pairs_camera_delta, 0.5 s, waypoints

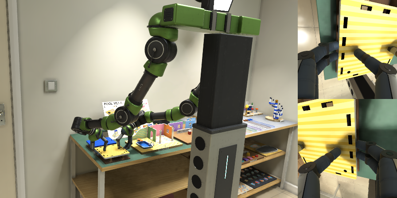R -176 318 1646, -33 95 -1, 77 27 58, 27, tips 0 -21 146, 12 23 147, -12 23 147. L -299 324 1568, 23 90 37, 80 -39 46, 28, tips 0 21 145, 12 -23 147, -12 -24 147. Base. Camera 680, 5 -98 -19

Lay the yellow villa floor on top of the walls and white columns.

R: position x=-2 y=-15 z=-4 rotation rx=+0.0 ry=-0.1 rz=+0.4 grip=-14 thumb thumb_x=+0 thumb_y=+0 thumb_z=+0 index index_x=+0 index_y=-7 index_z=-1 middle middle_x=+0 middle_y=-6 middle_z=-1 | L: position x=+4 y=-15 z=-2 rotation rx=+0.0 ry=+0.5 rz=-0.1 grip=-14 thumb thumb_x=+0 thumb_y=+0 thumb_z=+0 index index_x=+0 index_y=+7 index_z=-1 middle middle_x=+0 middle_y=+7 middle_z=-1 | base forward=+0 left=+0 turn_left=+0.0
